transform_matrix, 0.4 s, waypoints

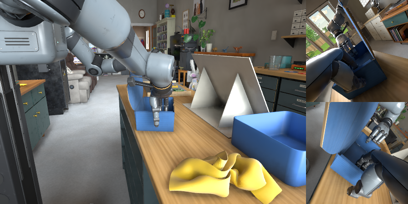R 433 -132 851, 1 1 -100, 30 95 1, 54, tips 17 10 124, 27 82 125, 6 80 125, -15 75 121. L 491 66 857, -11 -34 -93, 29 89 -36, 6, tips 22 -24 124, 24 -49 119, 6 -45 73, -13 -40 67. Base. Camera 250 -754 1096, 25 93 -27, 96 -27 -1
right matrix: -0.954 0.301 0.008 0.433 0.301 0.954 0.007 -0.132 -0.005 0.009 -1.000 0.851; gripper: 0.054; thumb: 0.017 0.010 0.124; index: 0.027 0.082 0.125; middle: 0.006 0.080 0.125; ring: -0.015 0.075 0.121
left matrix: -0.952 0.286 -0.112 0.491 0.307 0.888 -0.342 0.066 0.001 -0.360 -0.933 0.857; gripper: 0.006; thumb: 0.022 -0.024 0.124; index: 0.024 -0.049 0.119; middle: 0.006 -0.045 0.073; ring: -0.013 -0.040 0.067
base: 0.000 0.000 0.000

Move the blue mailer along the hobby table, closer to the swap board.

right matrix: -0.954 0.301 0.007 0.434 0.301 0.954 0.007 -0.132 -0.005 0.009 -1.000 0.850; gripper: 0.040; thumb: 0.017 0.017 0.124; index: 0.026 0.074 0.125; middle: 0.006 0.072 0.125; ring: -0.015 0.067 0.121
left matrix: -0.951 0.286 -0.115 0.491 0.308 0.888 -0.342 0.066 0.004 -0.361 -0.933 0.855; gripper: 0.000; thumb: 0.024 -0.038 0.122; index: 0.023 -0.041 0.115; middle: 0.006 -0.044 0.075
